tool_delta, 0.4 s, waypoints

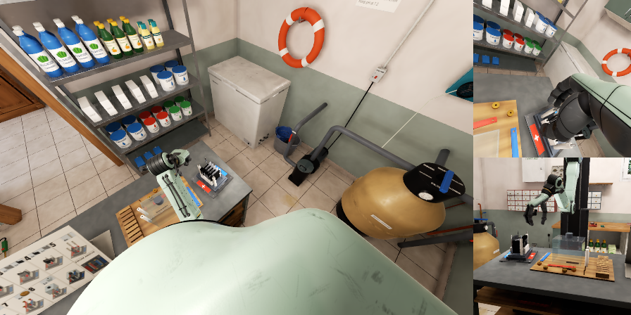R -284 704 433, 0 100 1, 5 -1 100, 51, tips 19 21 149, 30 91 150, 8 91 150, -13 48 79. Base. Camera 940, 0 82 58, 100 0 0

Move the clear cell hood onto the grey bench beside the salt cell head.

R585372523501501466501t500500500i500500500m500500500r500500500 B500500500
